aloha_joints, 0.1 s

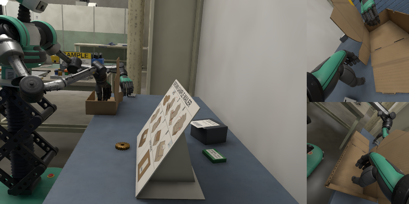R joints 39 30 -39 101 69 -81 -42, 448 -52 865, 0 -1 -100, 8 100 -1, 35, tips 15 22 124, 21 72 125, 4 72 125, -12 72 122, -27 74 109. L joints 39 35 -22 68 90 -74 -72, 564 224 841, 9 -27 -96, -33 90 -28, 55, tips 15 -12 124, 21 -82 125, 4 -82 125, -13 -82 122, -28 -84 109. Torso joints 268. Base. Camera 660 -1420 1232, 6 96 -26, 100 -5 6
[0.687, 0.608, -0.376, 1.195, 1.579, -1.289, -1.254, 0.57, 0.015, -0.012, 0.124, 0.021, -0.082, 0.125, 0.004, -0.082, 0.125, -0.013, -0.082, 0.122, -0.028, -0.084, 0.109, 0.682, 0.521, -0.677, 1.766, 1.210, -1.414, -0.736, 0.36, 0.015, 0.022, 0.124, 0.021, 0.072, 0.125, 0.004, 0.072, 0.125, -0.012, 0.072, 0.122, -0.027, 0.074, 0.109, 0.268, 0.000, 0.000, 0.000]

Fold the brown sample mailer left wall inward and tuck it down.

[0.689, 0.590, -0.388, 1.205, 1.569, -1.279, -1.240, 0.58, 0.015, -0.012, 0.124, 0.021, -0.082, 0.125, 0.004, -0.082, 0.125, -0.013, -0.082, 0.122, -0.027, -0.084, 0.109, 0.631, 0.516, -0.697, 1.715, 1.182, -1.341, -0.802, 0.36, 0.015, 0.022, 0.124, 0.021, 0.071, 0.125, 0.004, 0.072, 0.125, -0.012, 0.072, 0.122, -0.027, 0.075, 0.109, 0.268, 0.000, 0.000, 0.000]
